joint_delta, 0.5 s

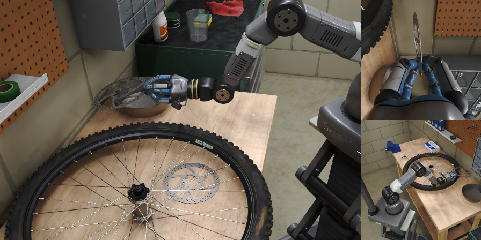R joints 38 58 96 -1 -60 45, 517 -389 183, 79 -61 -5, -40 -58 71, 0, tips 0 -5 123, 8 0 123, 0 8 123, -6 0 122. Torso joints 313. Camera 868 567 791, -35 -73 -58, -88 46 -6

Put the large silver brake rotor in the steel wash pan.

R613516453508611497500t500514491i479500486m501478485r517500489
